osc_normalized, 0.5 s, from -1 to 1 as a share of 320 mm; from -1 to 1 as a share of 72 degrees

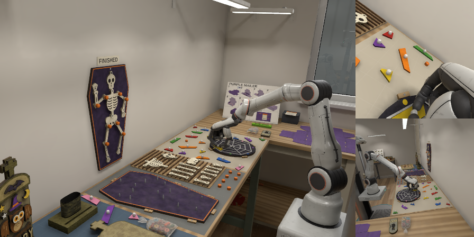R 647 -202 14, 2 0 -100, 100 5 2, 0, tips 24 52 155, 26 81 156, 9 64 90, -15 61 80, -31 59 73. Base. Camera -26 1282 641, 52 -81 -28, -83 -56 5

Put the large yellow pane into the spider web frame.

[-0.002, 0.000, -0.028, 0.000, 0.000, 0.000, 1.00, 0.000, 0.000, 0.000, 0.000, 0.004, 0.002, 0.000, -0.003, 0.013, 0.000, -0.003, 0.011, 0.002, -0.003, 0.011, 0.000, 0.000, 0.000]
